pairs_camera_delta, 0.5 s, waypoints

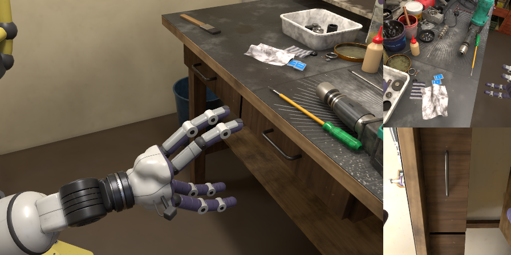R 80 78 902, 92 -24 32, 1 82 57, 202, tips 30 -117 235, 29 116 235, -29 117 234, -29 -117 234. L 184 -524 962, 52 82 -24, -74 30 -59, 202, tips 29 117 235, 29 -117 234, -29 -117 234, -29 117 234. Camera 619, -1 -82 -57

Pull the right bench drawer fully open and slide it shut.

done
